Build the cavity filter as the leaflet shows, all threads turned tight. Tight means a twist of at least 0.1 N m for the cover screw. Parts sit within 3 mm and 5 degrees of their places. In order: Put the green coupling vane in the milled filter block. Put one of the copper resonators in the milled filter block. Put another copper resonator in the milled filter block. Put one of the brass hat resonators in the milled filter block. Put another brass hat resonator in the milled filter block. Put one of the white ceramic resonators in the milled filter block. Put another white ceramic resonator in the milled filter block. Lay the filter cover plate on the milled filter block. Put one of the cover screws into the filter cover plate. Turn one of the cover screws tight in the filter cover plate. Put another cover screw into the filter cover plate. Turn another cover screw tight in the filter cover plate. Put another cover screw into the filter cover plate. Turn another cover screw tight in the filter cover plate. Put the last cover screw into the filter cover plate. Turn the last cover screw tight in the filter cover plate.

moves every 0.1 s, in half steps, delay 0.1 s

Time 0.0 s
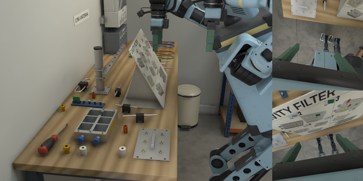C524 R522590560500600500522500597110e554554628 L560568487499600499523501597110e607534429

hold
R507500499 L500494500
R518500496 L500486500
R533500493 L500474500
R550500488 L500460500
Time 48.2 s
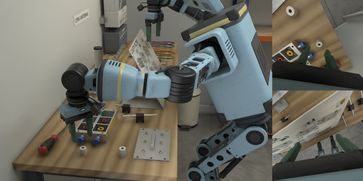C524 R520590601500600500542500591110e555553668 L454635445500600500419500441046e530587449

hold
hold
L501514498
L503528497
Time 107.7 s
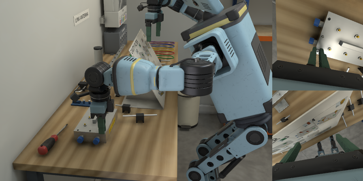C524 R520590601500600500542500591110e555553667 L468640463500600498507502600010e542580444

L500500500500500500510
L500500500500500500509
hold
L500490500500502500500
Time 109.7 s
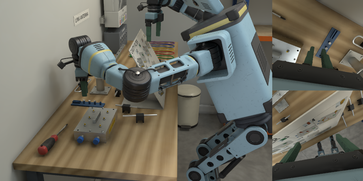C524 R520590601500600500542500591110e555553667 L441633531501600500493500600023e496600483

L480500548499498502500e478486539
L489502524
hold
L500500500
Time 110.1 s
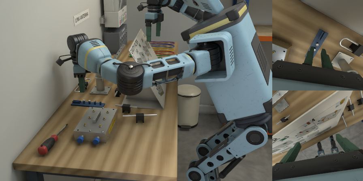C524 R520590601500600500542500591110e555553667 L438634537500600500492500600023e493598488

hold
hold
L501508498
L501518498
L502532499
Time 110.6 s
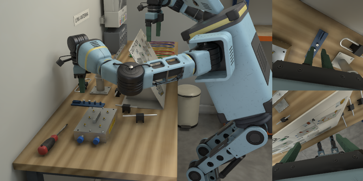C524 R520590601500600500542500591110e555553667 L438635537500600500492500600023e493599488

L502542499502500499500
L502540499
L500530500
L500522500
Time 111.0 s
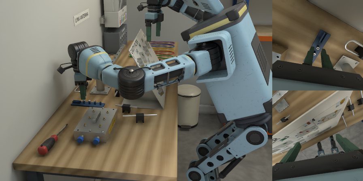C524 R520590601500600500542500591110e555553667 L438643537500600501492499600023e494602487

L500518500
L500512500
hold
hold
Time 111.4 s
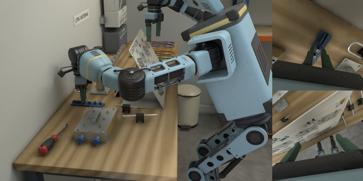C524 R520590601500600500542500591110e555553667 L438646537500600501492499600023e494603486

L500500500500500500477
hold
hold
hold
hold
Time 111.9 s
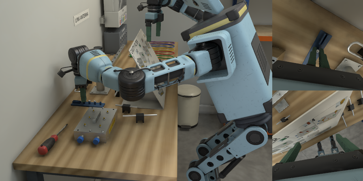C524 R520590601500600500542500591110e555553667 L438646537500600501492499600010e494603487

hold
L500484500
L503464497
L508440486
L515428471500494500500
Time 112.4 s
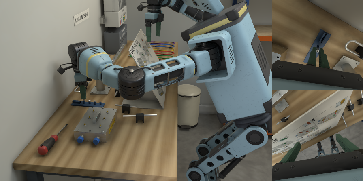C524 R520590601500600500542500591110e555553667 L439639536500600501492499600010e495600486

L522446452498466499500
L531478438498434499500
L538496421498420499500
L542500412498422499500
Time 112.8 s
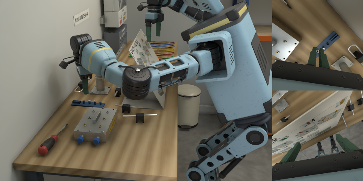C524 R520590601500600500542500591110e555553667 L445631523499600499453500588010e501597474

L539504424498432499500
L530508442498446499500
L516518467501470498500
L506528485501490498500
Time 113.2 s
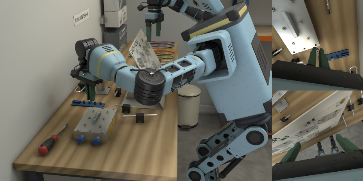C524 R520590600500600500542500591110e555553667 L452633510500600499422500563010e510596464

L504520495
L501506498
hold
hold
L500502500
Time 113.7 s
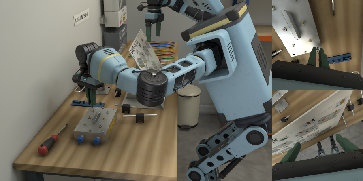C524 R520590601500600500542500591110e555553667 L452636509500600499422501562010e511596463

L500506500
L500510500
L499510502
L499510502
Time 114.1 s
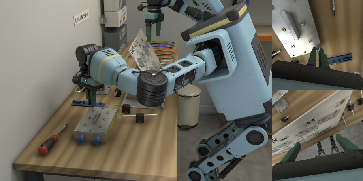C524 R520590601500600500542500591110e555553667 L452637509500600498422501562010e511596463

L500512500
L500512500
L500508500
L500500500500500500500
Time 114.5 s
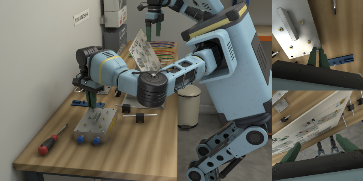C524 R520590601500600500542500591110e555553667 L452639509500600499422501563010e511597463

hold
hold
hold
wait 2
L500500500500538500500
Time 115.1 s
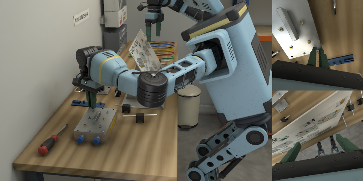C524 R520590601500600500542500591110e555553667 L452639509500600499422501563010e511597463

L500500500500578500500
L500500500500592500500
L500500500502592501500
L501500498502592501500
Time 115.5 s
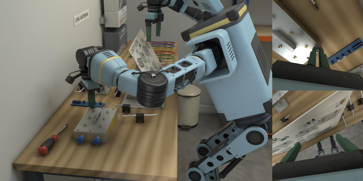C524 R520590601500600500542500591110e555553667 L452639509500600499474501597010e511597463

L501500498499592502500
L501500498499592502500
L500500500500578500510
L501498498500508500508
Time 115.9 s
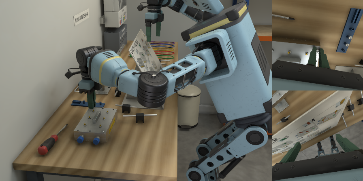C524 R520590601500600500542500591110e555553667 L452639509500600499539501592016e511597462

L501496498500430500500
L500496500500392500500e498494501
L499496502501384498500
L500498500501386498500
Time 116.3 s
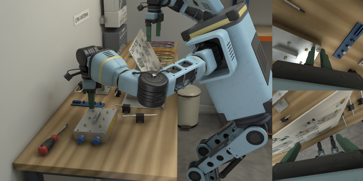C524 R520590601500600500542500591110e555553667 L452638509500600499473501596018e511597462

L500500500500386500500
L500500500498386499500
L500500500498382499500
L500500500500382500500
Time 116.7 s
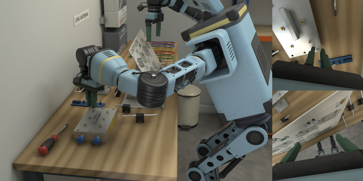C524 R520590601500600500542500591110e555553667 L452638509500600498409501541018e511597463

L500500500500382500500
L500500500500382500500e498496501
L500500500500384500500
L500500500500382500500
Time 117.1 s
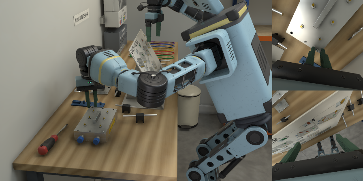C524 R520590601500600500542500591110e555553667 L452638509500600498411499455018e511597463

L500500500500382500500
L500500500500384500500
L500500500500384500500
L500500500500382500500
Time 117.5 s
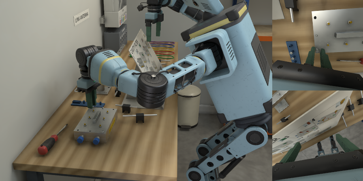C524 R520590601500600500542500591110e555553667 L452638509500600499479499402018e511598463

L500500500500382500500e500496500
L500500500501382498500
L500500500501382498500
L500502500498382499500
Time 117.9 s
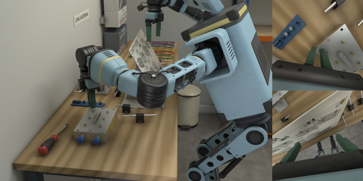C524 R520590601500600500542500591110e555553667 L452638509501600499562499422018e511598463

L500500500498382499500
L500500500500382500500
L500504500500382500500
L500504500500382500500e501496498
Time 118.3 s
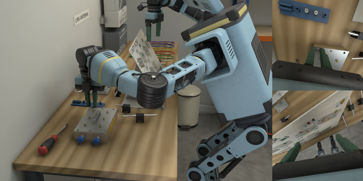C524 R520590601500600500542500591110e555553667 L452639509500600499600500500018e511598463

L500504500501386498500
L500506500501422498500
L500512500500468500500
L500510500
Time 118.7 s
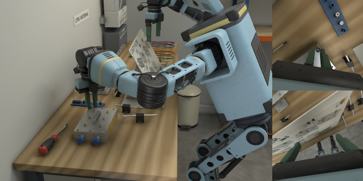C524 R520590601500600500542500591110e555553667 L452640509500600499584500554017e511598463

hold
hold
L500500500
L500494500
hold
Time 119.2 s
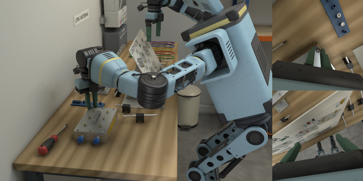C524 R520590601500600500542500591110e555553667 L452640509500600499584500554018e511598463

L500496500500502500483
hold
L500500500500500500500
hold
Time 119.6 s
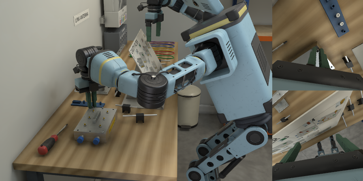C524 R520590601500600500542500591110e555553667 L452639509500600499584500554010e511598463

L500500500500508500500
L500500500500546500500
L500500500500588500500
L500500500500606500500
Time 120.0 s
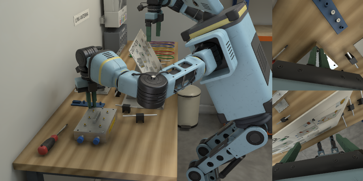C524 R520590601500600500542500591110e555553667 L452639509501600499599500513010e511598463

L500500500500608500500
L500500500502612501500
L500500500502612501500
L501500498499610502500e503492497
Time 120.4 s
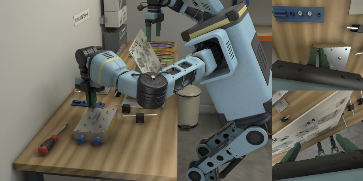C524 R520590601500600500542500591110e555553667 L452639509501600499582499443010e511599463

L501500498499608502500
L500500500502610501500
L500500500500612500500
L501500498500610500500
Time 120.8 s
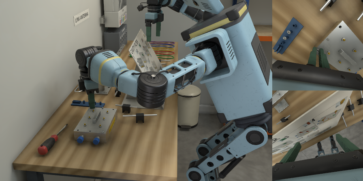C524 R520590601500600500542500591110e555553667 L452639509501600499513498401010e511598463

L501500498502610501500
L501500498502610501500
L501500498500608500500
L501500498500610500500
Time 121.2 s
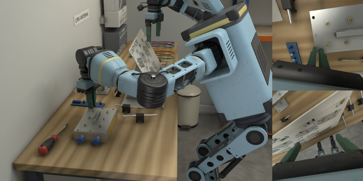C524 R520590601500600500542500591110e555553667 L452639509500600499428499431010e511598463

L501500498500612500500e501492498
L501500498499610502500
L501500498499610502500
L501500498500610500500
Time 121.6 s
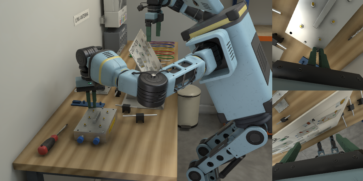C524 R520590601500600500542500591110e555553667 L452639509500600499400500497010e511597463

L501500498500610500500
L501500498500612500500
L501500498500610500500
L501500498500610500500
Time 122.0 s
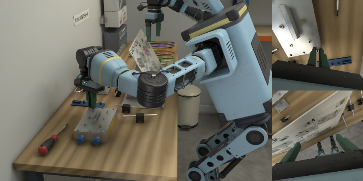C524 R520590601500600500542500591110e555553667 L452639509500600499431501573010e511597463

L501500498500610500500
L500500500500612500500
L500500500502610501500e501492498
L500500500502610501500
